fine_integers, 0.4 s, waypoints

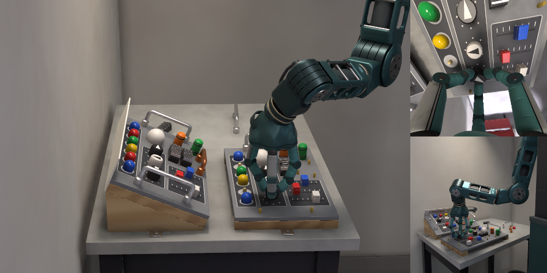R 242 298 916, -3 2 -100, -97 25 3, 20, tips 0 -17 151, 16 9 152, -16 9 152. Base. Camera -84 1463 1546, 34 -85 -40, -93 -38 1
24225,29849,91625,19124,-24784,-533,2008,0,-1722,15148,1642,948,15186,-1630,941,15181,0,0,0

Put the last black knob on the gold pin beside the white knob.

24169,29856,91011,19131,-24781,-528,536,0,-284,14444,-268,-200,14064,269,-201,14058,-21,-1,3
